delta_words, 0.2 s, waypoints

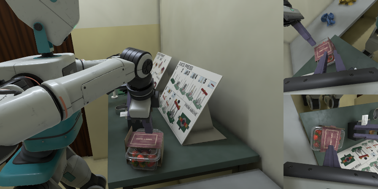R 5 295 516, 9 90 42, 18 -43 89, 0. L -49 294 639, -5 64 -77, -88 34 34, 24. Base. Camera 424, -2 32 95, 100 6 0

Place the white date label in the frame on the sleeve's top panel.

R right 0 tipaway 0 open 1 L left 21 down 2 away 26 tipnear 1 cw 5 tipright 8 open 3 B499500500
